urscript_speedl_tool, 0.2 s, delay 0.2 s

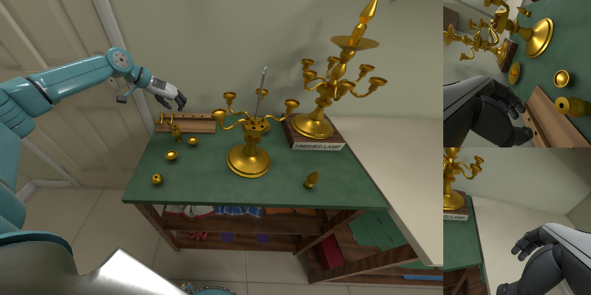R 452 196 101, -9 99 10, 76 0 65, 52, tips 15 13 124, 24 80 125, 6 80 125. L -184 349 557, 4 90 43, -100 2 5, 24, tips 15 -27 125, 24 -66 125, 6 -66 125. Base. Camera 491, 0 72 69, 100 0 0

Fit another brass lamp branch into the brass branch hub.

speedl(in_tool([0.000, 0.000, 0.000, 0.00, 0.00, 0.00]), a=5) # right
rq_move(116) # right
set_thumb([0.000, 0.000, 0.000]) # right
set_index([0.000, 0.000, 0.000]) # right
set_middle([0.000, 0.000, 0.000]) # right
speedl(in_tool([-0.009, 0.073, 0.112, -0.07, -0.42, 0.01]), a=5) # left
rq_move(191) # left
set_thumb([0.000, 0.000, 0.000]) # left
set_index([0.000, 0.000, 0.000]) # left
set_middle([0.000, 0.000, 0.000]) # left
set_base([0.000, 0.000, 0.00])
